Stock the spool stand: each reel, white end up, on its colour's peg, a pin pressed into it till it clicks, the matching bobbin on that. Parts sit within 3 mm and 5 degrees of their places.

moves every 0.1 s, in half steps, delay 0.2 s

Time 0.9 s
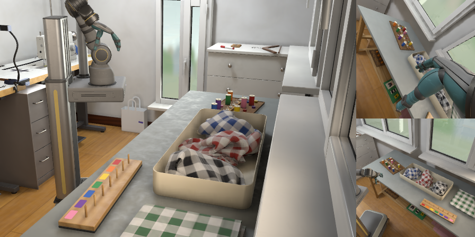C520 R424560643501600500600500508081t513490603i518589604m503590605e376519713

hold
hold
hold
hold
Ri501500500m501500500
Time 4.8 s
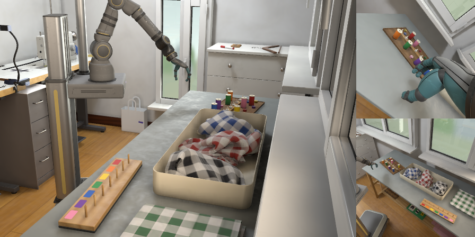C520 R510615736502600499594498467047t513509604i520569605m505569605e426517738

hold
hold
hold
hold
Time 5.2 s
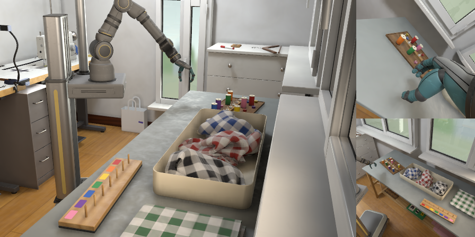C520 R513617742505600498593495465047t513509604i520569605m505569605e429518741

hold
hold
R500498498
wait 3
B501500499
B507502493
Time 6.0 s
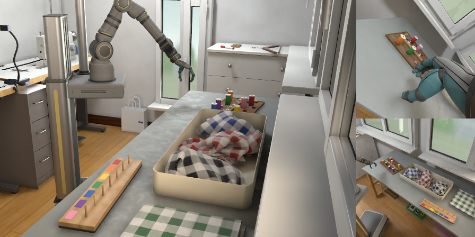C520 R513617742505600498593495465047t513509604i520569605m505569605e429518741

B519506480
B533510466
B546514453
B555516443
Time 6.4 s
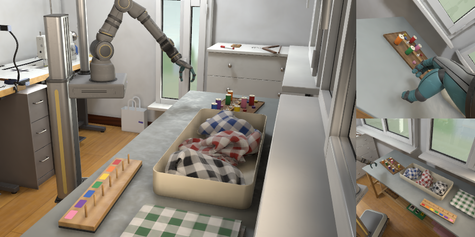C520 R517617739505600498592495461047t513509604i520569605m505569605e436518742

B561517436
B564517434
B563517435
B557516440
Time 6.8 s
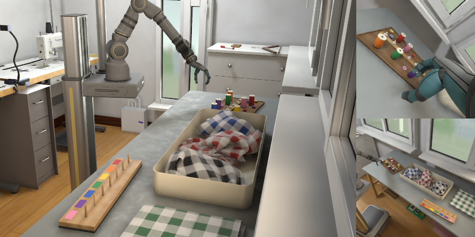C520 R540617725504600497585495447047t513509604i520569605m505569605e461518741

B548514449
R497498497 B537511461
B524507474
B511503488
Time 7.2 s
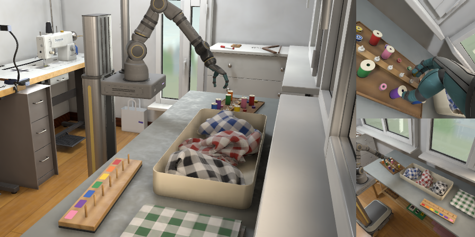C520 R560617708503600497575495434047t513509604i520569605m505569605e482518737

hold
hold
hold
hold
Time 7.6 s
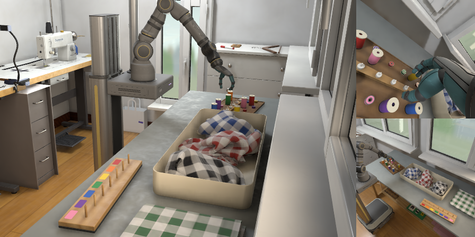C520 R563617704504600497573495432047t513509604i520569605m505569605e485518736

hold
hold
R528500511
R559502527
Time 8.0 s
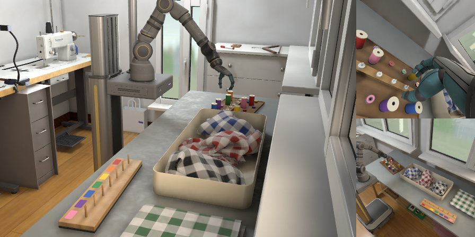C520 R563617704504600496573495432047t513509604i520569605m505569605e485518736

R593508542
R607516549
R611530550
R603542548
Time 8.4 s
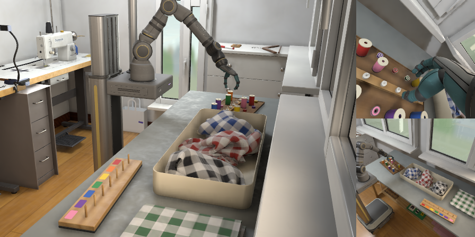C520 R575618710503600496573495432047t513509604i520569605m505569605e492523737

R578554536
R550556523
R524542510
hold
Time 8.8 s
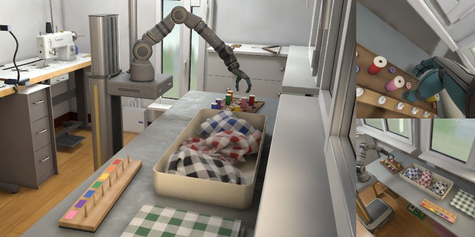C520 R589626717503600496573495432047t513509604i520569605m505569605e504534738

hold
hold
hold
R500516498t500506500i500495500m500495500
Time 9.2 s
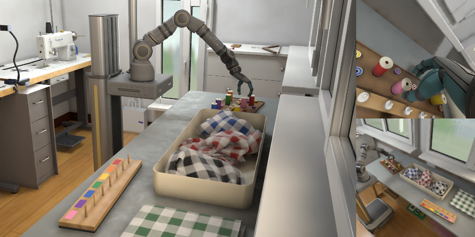C520 R591629717503600496573495432047t513509604i520569605m505569605e505536739

R500532498500502498500
R500540498i500495500
R500534498t500504500i500495500m500495500
R499520498t500504500i500495500
Rt500504500i500495500m500495500
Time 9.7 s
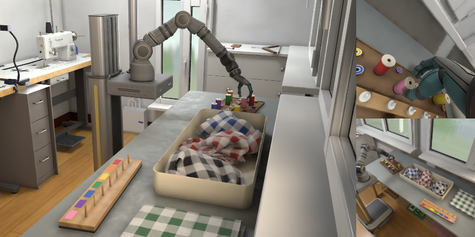C520 R591633717504600496573495431037t513514605i520564605m505564605e507539741

Rt500504500i500495500m500495500
Rt500504500i500495500
Rt500504500i500495500m500496500
Rt499500500i500497500m500495500
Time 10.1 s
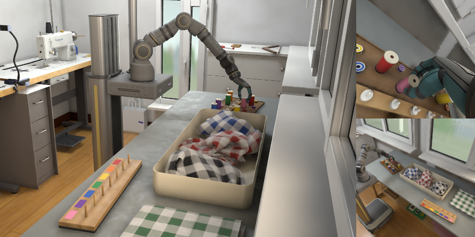C520 R591635717504600497573495431027t513519605i520558605m505558605e508540741

Rt500504499i500499499m500499499
R500496498t501511498i499496499m500497499
R500476498t502518495i499494498m500495497
R500450498t501517495i499493498m500493497
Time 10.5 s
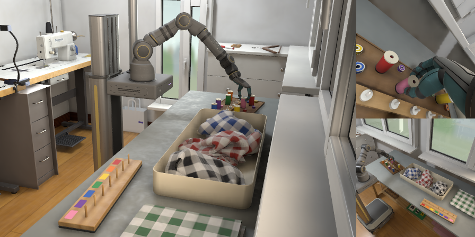C520 R591635717504600497572495431025t513519605i520556605m505556605e508540741

R497416497t501517495i499491497m500492497
R494390492501502502500t501516496i499491498
R478380474503506505500
R460382453504508507500
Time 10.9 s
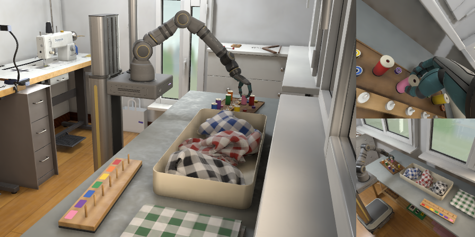C520 R591627717504600496572494431022t513521604i520556605m506557605e504534739

R439404429507510506500
R425428411507510506500
R416454399507510506500
R411472393507510506500
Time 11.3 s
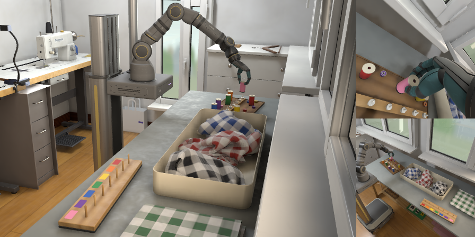C520 R584609709501600499569498428022t513521604i520555605m506557605e493524732

R408486390507510506500
R406494388505510505500
R406498388505512505500
R406500388503512505500
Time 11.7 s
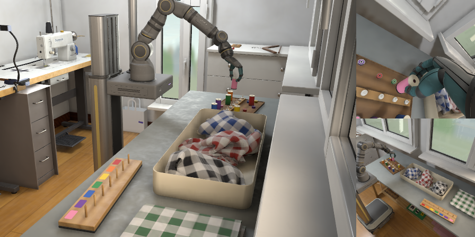C520 R569604692499600503565503424022t513521604i520555605m506557605e484518727

R406500390503512503500
R406500390501510502500
R406500390501510502500
R406500388500510502500
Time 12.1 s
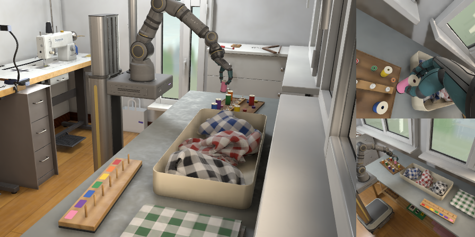C520 R554604674497600505560506420022t513521604i520555605m506557605e477516722

R406500390500510500500
R406500390498510500500
R408498390498510500500
R408500390496512499500
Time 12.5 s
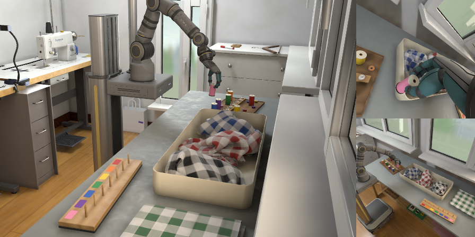C520 R539604656497600505556506417022t513521604i520555605m506557605e473515718

R406500390496512499500
R406500390497510497500
R406500390495510497500
R406500390495510497500
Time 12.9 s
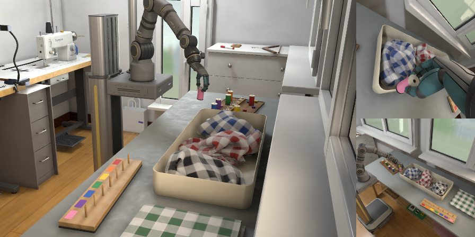C520 R524604638498600504550505414022t513521604i520555605m506557605e469517711

R405500392492510498500
R405500392492510498500
R407500392491510496500t503516496m499492498e457528442
R407500392491510496500e453532441
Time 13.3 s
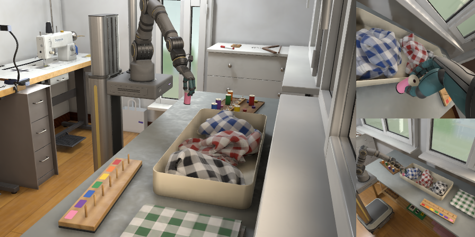C520 R508604620500600501546501411022t513521604i520555605m506557605e465520703

R416500401491510496500
R426498416492508498500
R452500445494506499500
hold
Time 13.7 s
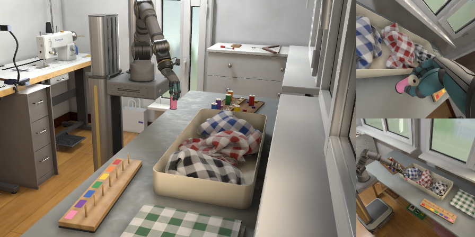C520 R494604603502600497541496409022t514521605i520555605m505556605e458525693

Rt500517495
hold
R502498500
hold
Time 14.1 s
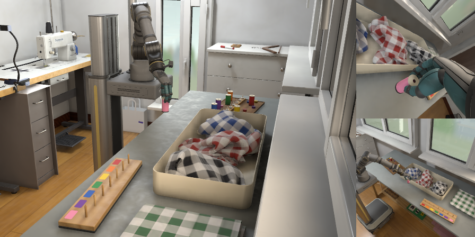C520 R489604598502600495539494408022t514521605i520555605m505556605e456526692

hold
hold
R504498501
hold
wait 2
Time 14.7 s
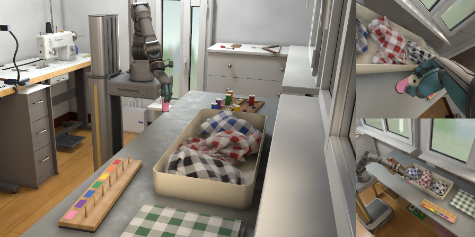C520 R489604598502600495539494408022t514521605i520555605m505556605e457526692

hold
B500498500
B501492500
R500500500 B501484500
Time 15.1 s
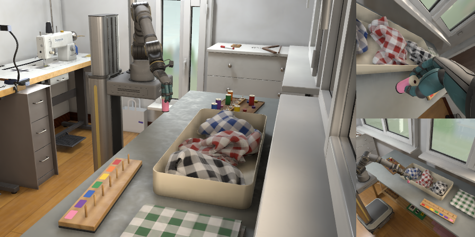C520 R489604598502600495539494408022t514521604i520555605m505556605e457526692

B502475500
B503466500
B504457500
Rt500516496m500492497 B504450499
